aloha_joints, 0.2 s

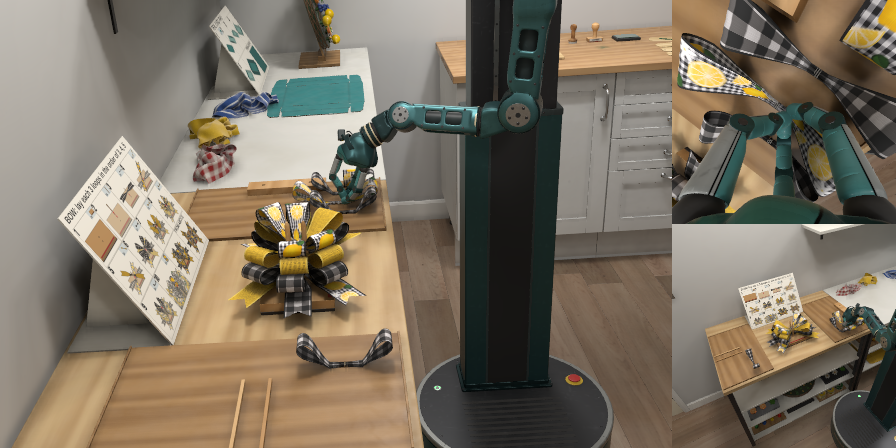R joints 108 -3 95 27 -34 149, -10 -419 890, -1 -37 -93, 2 93 -37, 0, tips 0 1 147, 10 6 154, -10 6 153. Torso joints 812. Base. Camera 1732 -389 1633, -91 -3 -42, 0 100 -7
[1.883, -0.048, 1.653, 0.465, -0.596, 2.606, 0.00, 0.000, 0.001, 0.147, 0.010, 0.006, 0.154, -0.010, 0.006, 0.153, 0.812, 0.000, 0.000, 0.000]

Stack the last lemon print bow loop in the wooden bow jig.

[1.883, -0.052, 1.702, 0.438, -0.636, 2.639, 0.12, 0.000, 0.012, 0.140, -0.017, -0.010, 0.132, 0.017, -0.010, 0.132, 0.812, 0.000, 0.000, 0.000]
